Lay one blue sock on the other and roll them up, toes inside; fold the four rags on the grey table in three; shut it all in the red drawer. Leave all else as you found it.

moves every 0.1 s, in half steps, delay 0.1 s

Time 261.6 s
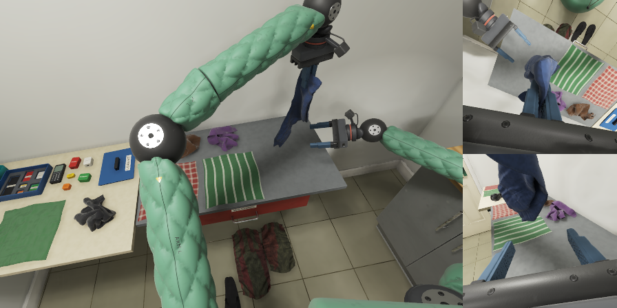C549 R569676422406526520517488598086e718677332 L553611413500600500407500462006e456590338

R492490491499504506500 L494490492500530500500e512494499
R493490493499502506500 L494492492500530500500
R491490494502502506500 L494494494500532500500
R488490493501502504500 L494494494500530500500
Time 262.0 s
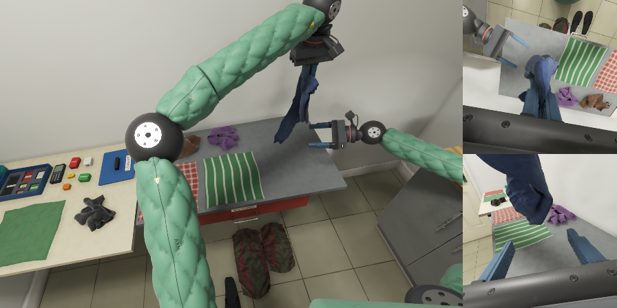C549 R568674421405522522520489597086e718677332 L552610412500600500401500485006e455587336

R489488491499502506500 L496492493500530500500
R489488491500502507500 L496492491500530500500e511500502
R488488489498504508500 L496494491500530500500e512486492
R486484486499504510500 L494492492500528500500e511494498
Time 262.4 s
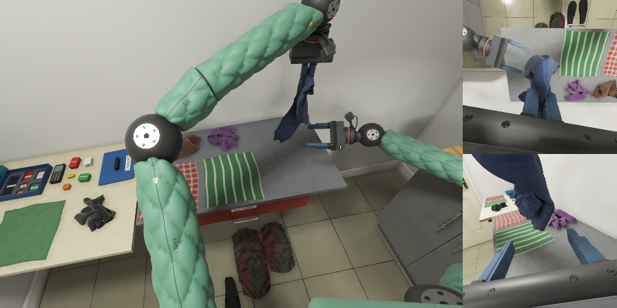C549 R565673420404518523522490597086e718677331 L552609411500600499400500508006e455588336

R483484485501506512500 L496492493502528499500
R481486486499506513500 L495494496500528500500
R482486488499504513500 L494496494500526500500
R482484488499504513500 L496494493500528500500
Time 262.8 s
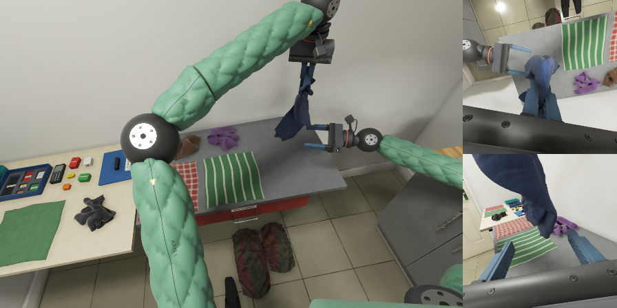C549 R562670417404510527527493596086e718678331 L551608410500600500404500529006e454587335

R481482486499506513500 L494492492500528500500
R483484485498506511500 L496492491500526500500
R488490489
R494494494501500502500 L498498497500504500500
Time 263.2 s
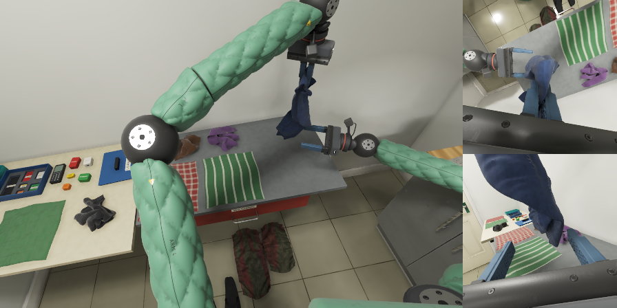C549 R559668415405501531531497595086e717679332 L550607409500600499412500548006e453589336

hold
hold
hold
hold
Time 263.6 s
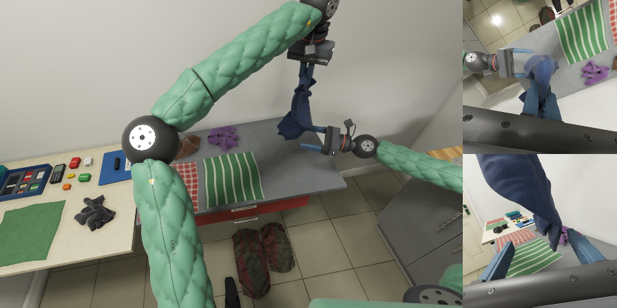C549 R559668414405500531531497595086e717680332 L550607409500600499413500549006e453589337

hold
R494494499
hold
R496496498
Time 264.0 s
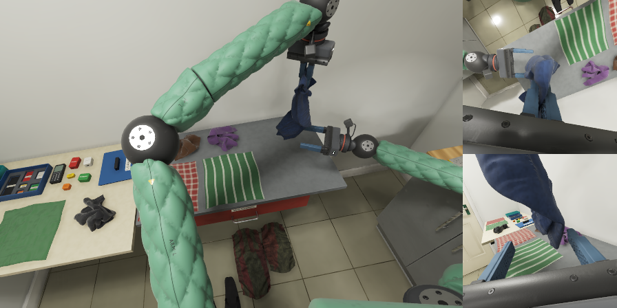C549 R558667414405500531531497595086e717680332 L550607409500600499413500549006e453589337

L498496497502502499500
hold
hold
R498496497
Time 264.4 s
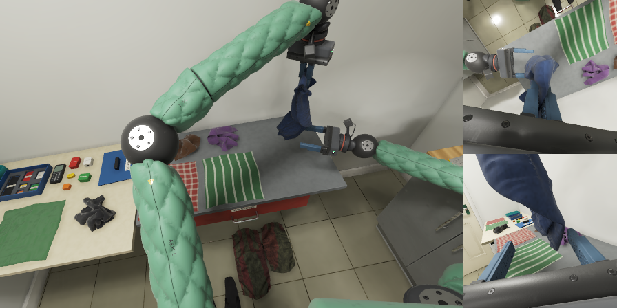C549 R558667414405500531531497595086e717680332 L550607409500600500413500550006e452589337

hold
hold
hold
hold
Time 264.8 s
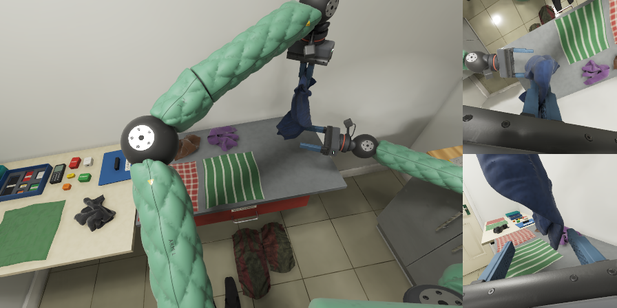C549 R558667414405500531531497595086e717680332 L550607409500600500413500550006e452589337

hold
hold
hold
hold
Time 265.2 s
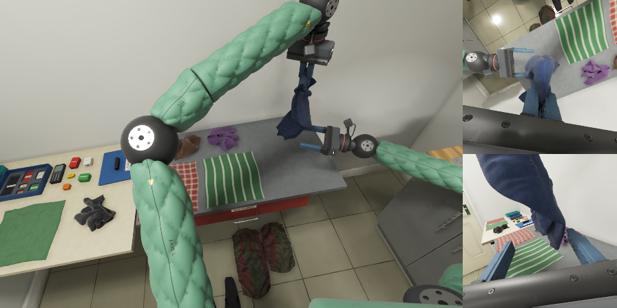C549 R558667414405501531531497595086e717680332 L550607409500600500413500550006e452589337

hold
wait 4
R488494501499500503500 L495496496
R478494503499502503500 L493496493
R474494505499502503500 L491496494
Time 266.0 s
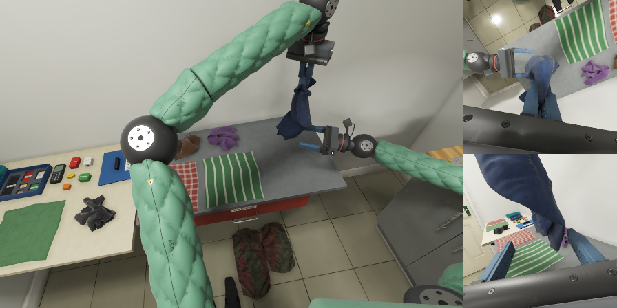C549 R557667415405499531531498595086e717680333 L550607409500600500413500550006e452589336

R476492504501502504500 L490494492
R476496504501502504500 L491494494501500502500
R476494504501502504500 L493494493
R477492506499502503500 L493496493
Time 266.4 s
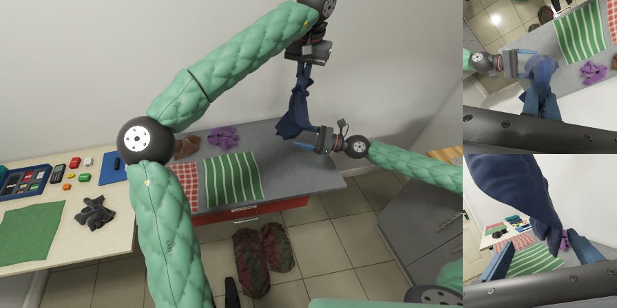C549 R552667417406496533533499595086e714681337 L548607409500600500413500550006e451589336

R476494504499502503496 L491496494e504502502
R473494503 L491494494
R473494503500500500493 L491494494
R474492505500500500500 L492496496
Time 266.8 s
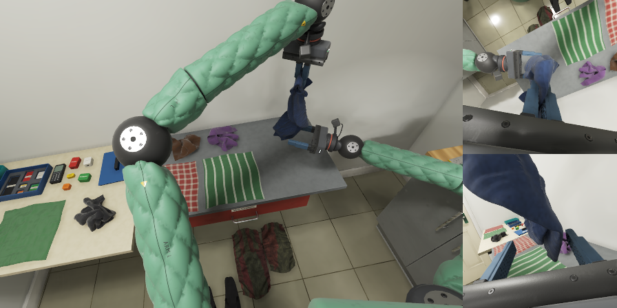C549 R547667418406495533533500594079e711680342 L546606408500600500413499550006e450588335

R474494505500500500497 L493496497
R473494506 L493494497
R472494504500500500496 L492494496
R473494503 L491494494502500499500
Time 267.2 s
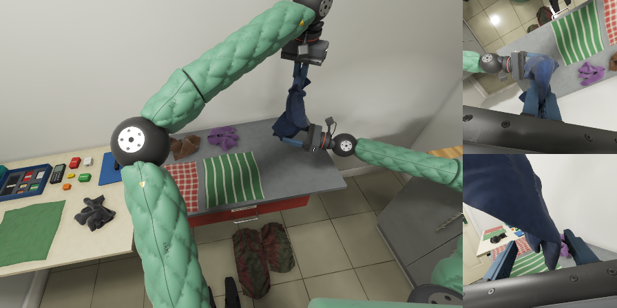C549 R542666420406494533533500594072e707677347 L545606408500600500413499550006e449588334

R473494503 L492496496
L493496497
R493496497
R498496497
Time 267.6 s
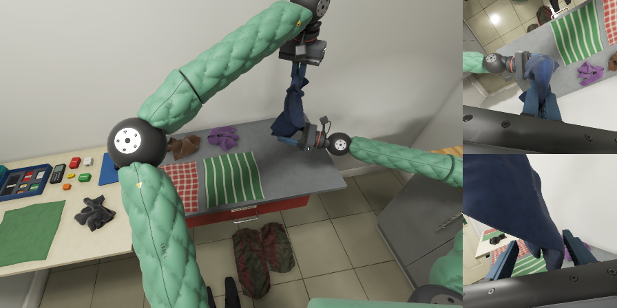C549 R539666421406494533533500594072e704674351 L544606408500600501413500549006e447588334

hold
hold
hold
hold
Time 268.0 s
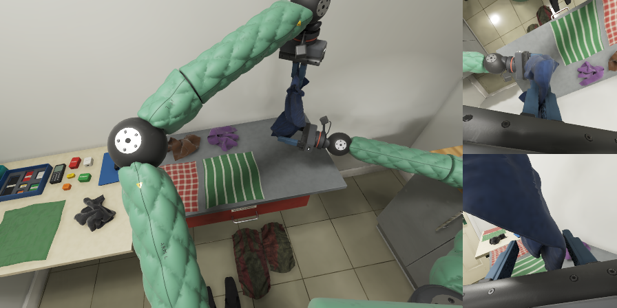C549 R539666421406494533533500594072e704674351 L544606408500600501413500549006e447588334

hold
hold
hold
R495494496500500500460
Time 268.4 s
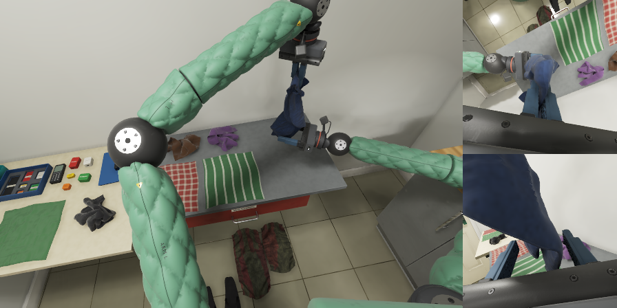C549 R539666421406494533533500594072e704674351 L544606408500600501413500549006e447588334

R495494496500500500460
R498496497502500499460
R498496497502500499460
R497496495500500500468
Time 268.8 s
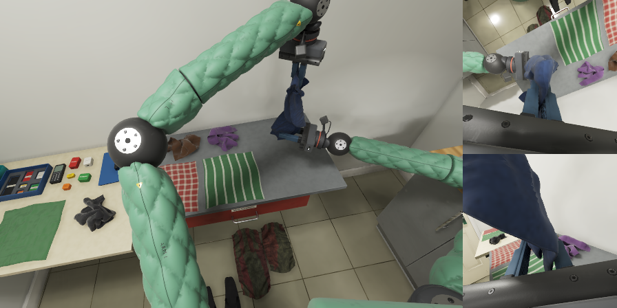C549 R539666422406495533533500594032e704674351 L544606408500600501413500549006e447588334

hold
hold
hold
hold
